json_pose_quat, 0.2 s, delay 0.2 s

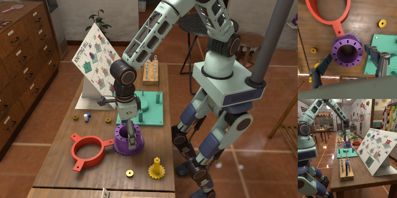R 512 181 918, 0 0 -100, -1 -100 0, 122. Base. Camera 617 771 1573, -24 -74 -63, -95 30 0
{"arm": {"position": [0.512, 0.181, 0.918], "rotation": [0.000, -1.000, 0.004, 0.000], "gripper": 0.122}, "base": [0.000, 0.000, 0.000]}

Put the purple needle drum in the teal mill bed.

{"arm": {"rotation": [0.000, -1.000, 0.004, -0.001], "gripper": 0.082}}
